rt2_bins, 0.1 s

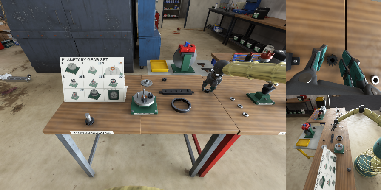R 978 -309 886, 38 -2 -93, -5 -100 0, 48. Base. Camera 134 17 1448, 75 16 -64, 20 -98 0

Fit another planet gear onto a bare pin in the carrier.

0 128 128 128 128 128 128 145 128 128 128
